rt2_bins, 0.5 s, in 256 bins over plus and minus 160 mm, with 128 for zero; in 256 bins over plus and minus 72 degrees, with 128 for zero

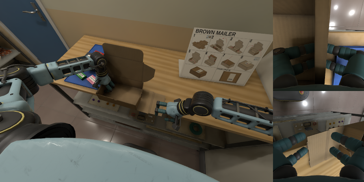R 336 -47 902, 0 50 -87, 0 87 50, 47, tips 19 -32 115, 19 32 115, -19 32 116, -19 -32 116. L 408 318 857, -21 0 -98, 0 100 0, 5, tips 19 12 107, 19 -9 107, -19 -10 106, -19 11 107. Base. Head 17 57. Camera 114 18 1426, 52 16 -84, 29 -96 0

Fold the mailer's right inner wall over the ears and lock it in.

0 128 128 91 128 128 126 147 128 128 128 128 128 128 128 128 128 128 128 128 128 128 128 128 128 128 255 128 128 128 128 128 128 128 128 128 128 128 128 128 128 128 128 128
